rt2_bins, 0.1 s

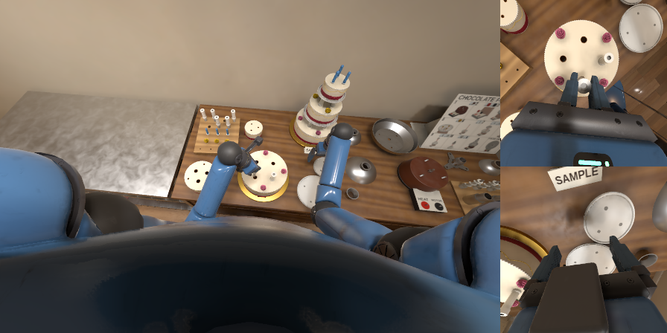R 515 -300 110, 0 0 -100, 0 -100 0, 94. L 395 17 214, 28 -34 -90, -78 -62 0, 23. Base. Camera 90 6 854, 42 5 -90, 11 -99 0

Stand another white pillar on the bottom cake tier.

0 128 128 128 128 128 128 0 128 128 127 128 128 128 206 128 128 128
